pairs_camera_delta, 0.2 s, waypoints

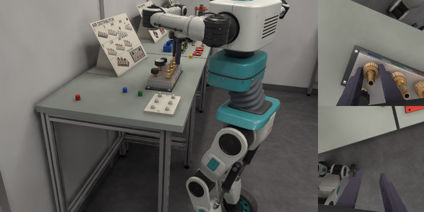R 369 -395 1683, -2 90 43, 63 -32 71, 40. L 92 -241 1565, -3 90 43, 28 42 -86, 35. Base. Camera 1390, 2 -90 -43

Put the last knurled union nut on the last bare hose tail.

R: position x=+0 y=+0 z=+0 | L: position x=+0 y=+1 z=+0 rotation rx=-0.6 ry=+23.0 rz=+11.0 grip=-14 | base forward=+0 left=+0 turn_left=+0.0
